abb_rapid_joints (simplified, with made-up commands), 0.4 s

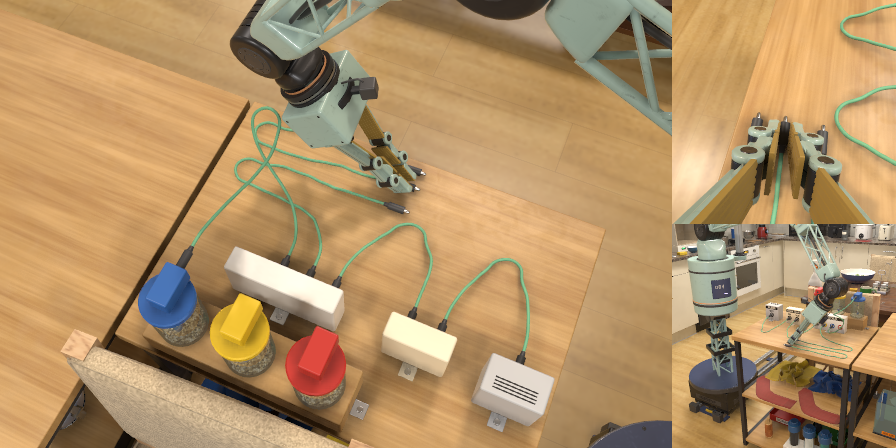R joints -12 72 72 -12 70 -11, 784 96 780, -50 -31 -81, -52 86 0, 11. Torso joints 229. Base. Camera 381 518 1795, 36 -25 -90, -63 -78 -3
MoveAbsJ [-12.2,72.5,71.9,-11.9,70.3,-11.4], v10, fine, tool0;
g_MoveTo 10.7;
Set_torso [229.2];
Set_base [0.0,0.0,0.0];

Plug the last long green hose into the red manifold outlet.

MoveAbsJ [-11.0,70.9,70.1,-5.1,74.8,-5.1], v150, fine, tool0;
g_MoveTo 0.0;
Set_base [-0.1,0.1,0.0];
